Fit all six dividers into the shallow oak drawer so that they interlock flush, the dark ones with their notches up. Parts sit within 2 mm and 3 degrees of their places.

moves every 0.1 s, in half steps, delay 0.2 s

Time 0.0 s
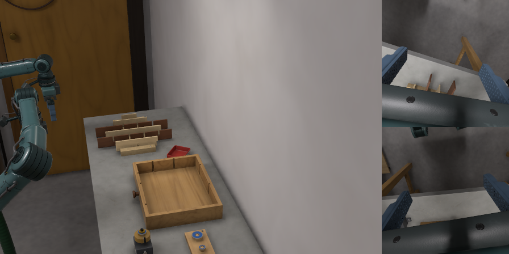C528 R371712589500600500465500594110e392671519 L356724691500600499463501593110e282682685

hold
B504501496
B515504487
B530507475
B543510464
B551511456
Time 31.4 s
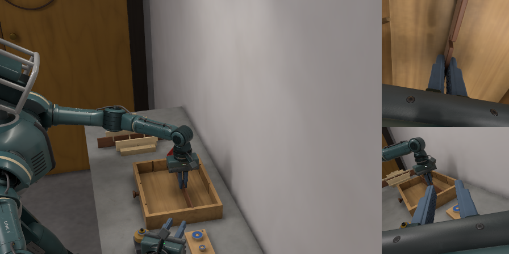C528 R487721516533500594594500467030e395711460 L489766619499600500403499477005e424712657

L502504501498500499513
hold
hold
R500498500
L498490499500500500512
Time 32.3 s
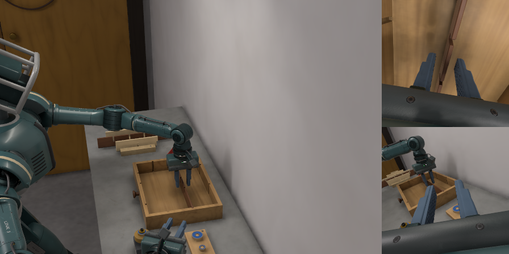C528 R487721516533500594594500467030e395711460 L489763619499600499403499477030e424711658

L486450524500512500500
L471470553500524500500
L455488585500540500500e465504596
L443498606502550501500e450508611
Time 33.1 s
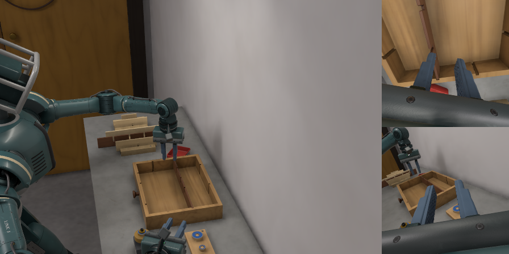C528 R487721516533500594594500467030e395711460 L474750646500600500402500520030e414707684

L439502610499554502500e418494576
L440502609502554501500
L440502609502552501500
L439502610499552502500
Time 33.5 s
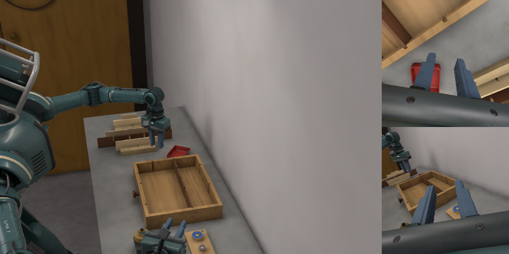C528 R487721516533500594594500467030e395711460 L461750670500600500418500558030e397707703

L439508610499554502500
L439516610501554503500
L440520609502554501500
L450520591500546500500
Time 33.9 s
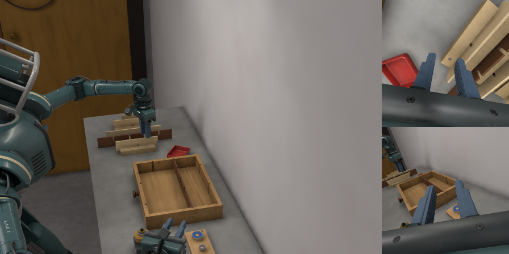C528 R487721516533500594594500467030e395711460 L448751695500600499447501585030e378705714

L465518565500532500500
L481512535500518500500
hold
hold
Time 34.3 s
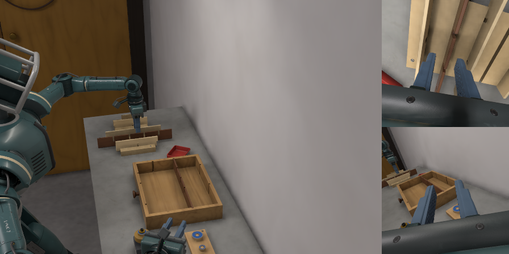C528 R487721516533500594594500467030e395711460 L438755712500600499474501597030e363703718

hold
hold
L498512499
L496526498501500503500
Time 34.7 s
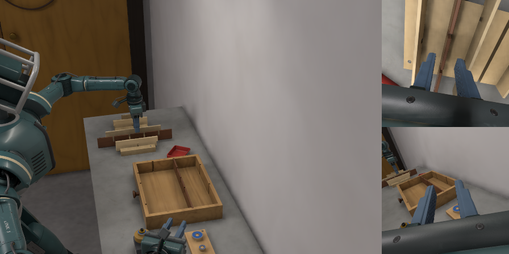C528 R487721516533500594594500467030e395711460 L438755713500600500475501597030e362703718

L496538498
L498540499500498500486
L498532499
L500522500
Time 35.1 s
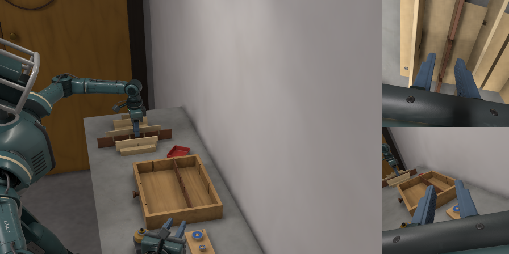C528 R487721516533500594594500467030e395711460 L437761713499600500475500597030e363704718

L502512501
L500504500
hold
L500498500500500500484
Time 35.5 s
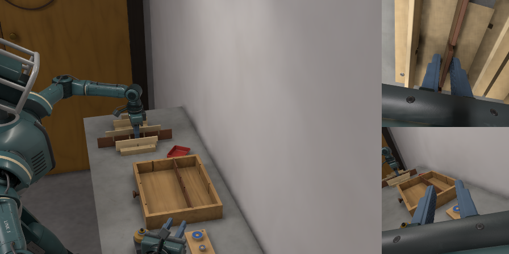C528 R487721516533500594594500467030e395711460 L437766713499600500474500597016e362705718

hold
L500500500
hold
hold
hold
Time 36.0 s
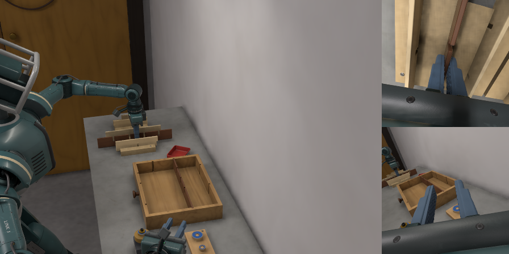C528 R487721516533500594594500467030e395711460 L437765713499600500475500597006e362705718

L500486500
L500470500
L500450500
L499438497
L503434484
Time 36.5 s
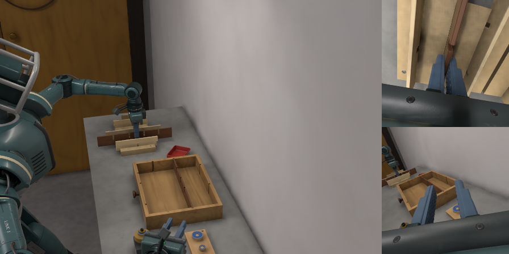C528 R487721516533500594594500467030e395711460 L437762713499600500475500597005e362704718

L511436463500502500500e523484498
L525448428500510500500e537492493
L535462399500520500500
L537480385500538500500
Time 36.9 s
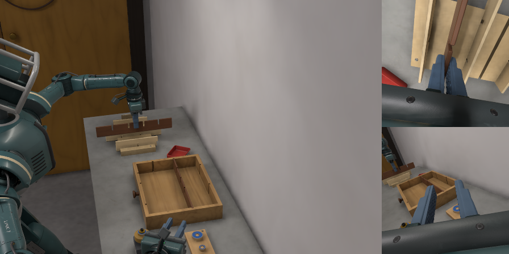C528 R487721516533500594594500467030e395711460 L438749709500600500475500597005e364702718

L538494383500554500500
L537500385500560500500
L540500384500562500500
L540500384500564500500e582504453
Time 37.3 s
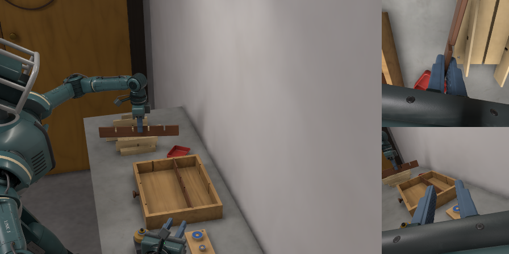C528 R487721516533500594594500467030e395711460 L446743685500600500502500600005e378703714

L537500385499562502500e578502448
L537500385497562501500e577502441
L538502383498562499500e576500432
L539506386500560500500
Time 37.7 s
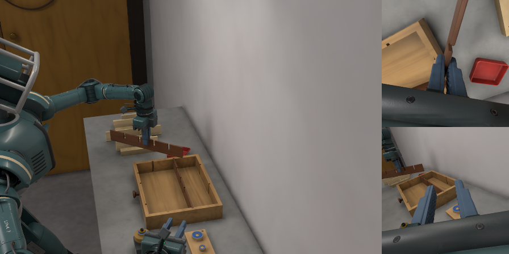C528 R487721516533500594594500467030e395710460 L454743659499600500548500588005e396705704

L537512385500560500500
L537522385498562499500
L536528391498558499500
L529526416500544500500
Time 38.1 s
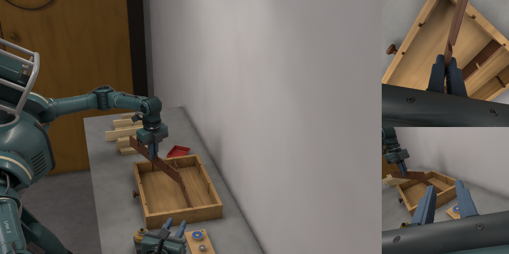C528 R487721516533500594594500467030e395711460 L462745633499600500583501556005e413705687

L517520450500528500500
L508510479
hold
L500500500
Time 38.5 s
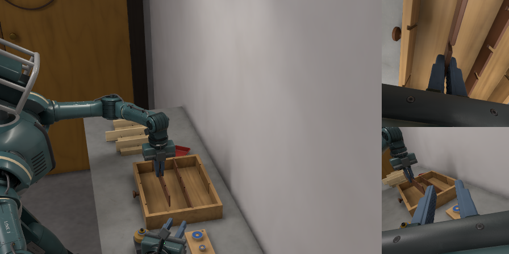C528 R487721516533500594594500467030e395711460 L468750615498600500597502525005e421707671

L500500500500500500500
hold
L498504499499502497500
L496508498
L497510501
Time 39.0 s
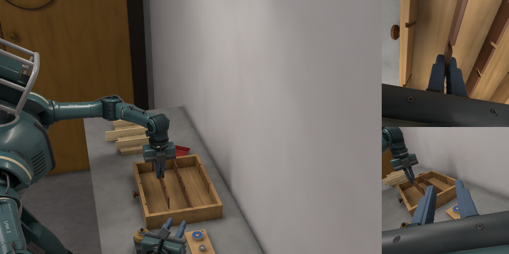C528 R487721516533500594594500467030e395711460 L468751614499600500597501523005e421707671

L500512500
L500516500
L500522500
L500532500
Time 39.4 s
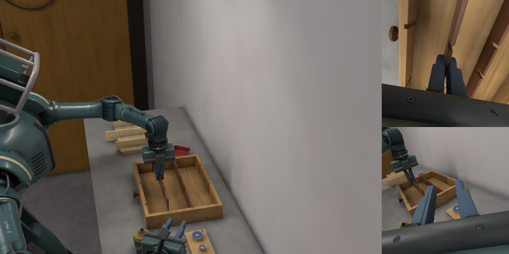C528 R487721516533500594594500467030e395711460 L468753614500600499597500523005e421708672

L500540500e497512501
L500540500
L500532500
L500526500
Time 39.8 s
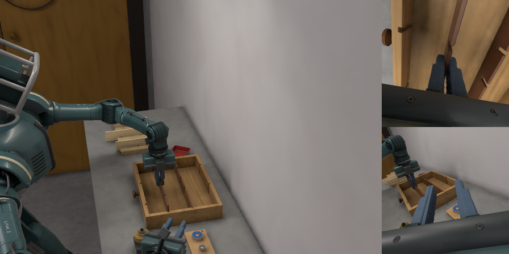C528 R487721516533500594594500467030e395711460 L468760614500600499597500523005e420711672

L500518500
hold
hold
hold
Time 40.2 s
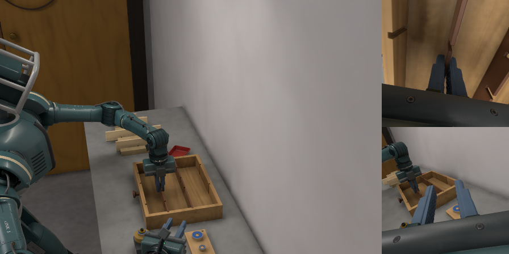C528 R487721516533500594594500467030e395711460 L468766614500600499597500523005e419714672

L500504500500500500513
hold
hold
hold
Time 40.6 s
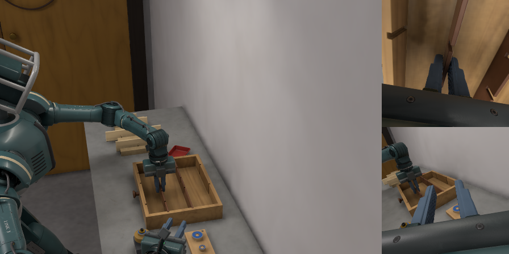C528 R487721516533500594594500467030e395711460 L468766614500600499597500523015e419714672

L500490500500500500512
L500476500
L500456500
L500438500
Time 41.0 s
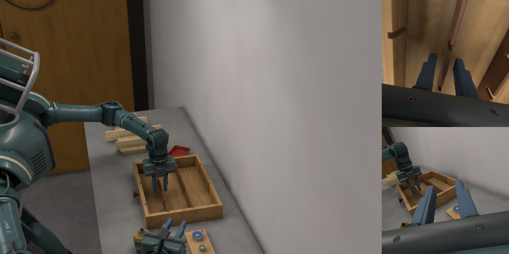C528 R487721516533500594594500467030e395711460 L468765614500600499597500523030e419714672

L497438507500498500500
L492450523500492500500
L484470552500484500500
L474488587500474500500
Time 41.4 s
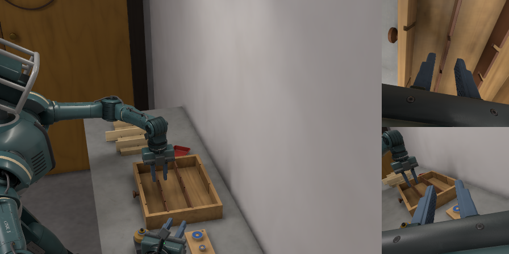C528 R487721516533500594594500467030e395711460 L467753615500600499597500524030e420708672

L468498609500466500500e449498584
L466500614499464502500e440496584
L466500610499464502500e435498577
L466502610500464500500e431496571
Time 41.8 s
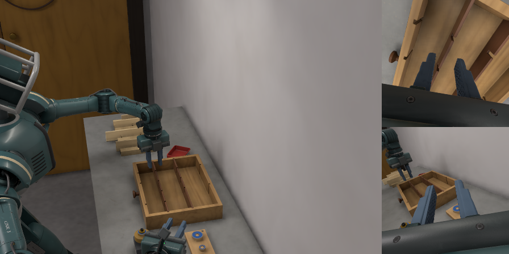C528 R487721516533500594594500467030e395711460 L462750635500600499590500544030e412707687

L467502613500464500500
L467500613500466500500
L467500613502466501500
L465500612501464503500
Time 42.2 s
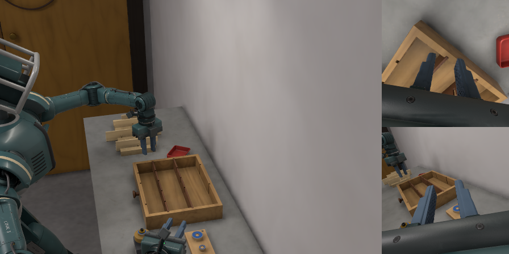C528 R487721516533500594594500467030e395711460 L454750660501600499574500567030e397707703

L465500612499464502500
L467500613500464500500
L467502611500466500500
L467500611500466500500
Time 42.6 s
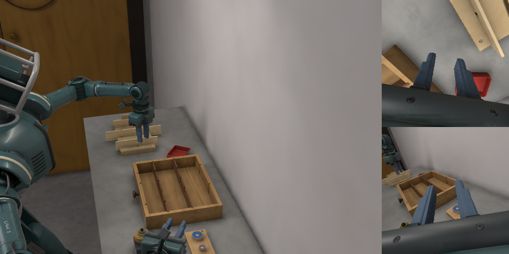C528 R487721516533500594594500467030e395711460 L447750685500600499553501585030e380705713

L464500613500464500500
L465500612500464500500
L467500613502464501500
L467500611502466501500
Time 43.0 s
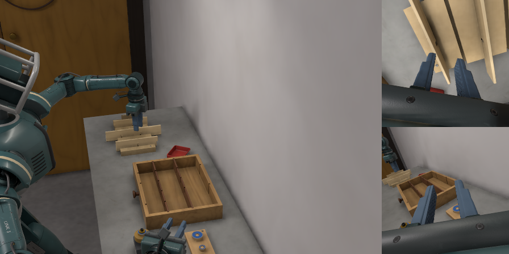C528 R487721516533500594594500467030e395711460 L439750709501600499529501596030e366703718

L467504611500466500500
L467510611500464500500
L467516613500464500500
L467520613500464500500e506498501
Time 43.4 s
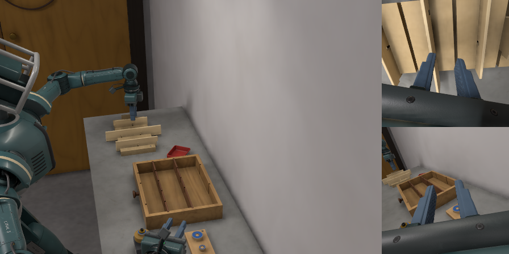C528 R487721516533500594594500467030e395711460 L432750734500600499503501600030e359701719

L472520593500470500500e513496500
L481516564502480501500
L491512533502490501500
hold
